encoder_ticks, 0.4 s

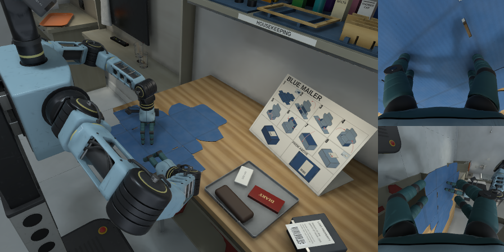R joints 50 94 -93 120 -29 47 64, 286 -207 928, -1 88 -47, 0 47 88, 55, tips 19 -36 131, 19 36 131, -19 36 131, -19 -36 131. L joints 72 25 -97 99 -108 79 131, 412 41 865, 0 0 -100, 58 81 0, 112, tips 19 66 131, 19 -65 131, -19 -66 131, -19 66 131. Torso joints 746. Base. Camera -59 -806 1642, 51 61 -61, 79 -61 4
2622,3112,987,3415,1720,2586,2777,55,19,-36,131,19,36,131,-19,36,131,-19,-36,131,2871,2329,949,3170,816,2945,3540,112,19,66,131,19,-65,131,-19,-66,131,-19,66,131,746,0,0,2048

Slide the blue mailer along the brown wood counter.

2623,3113,988,3415,1720,2587,2779,55,19,-36,131,19,35,131,-19,35,131,-19,-35,131,2859,2332,942,3183,800,2941,3583,112,19,65,130,19,-66,130,-19,-66,130,-19,65,131,745,0,0,2048
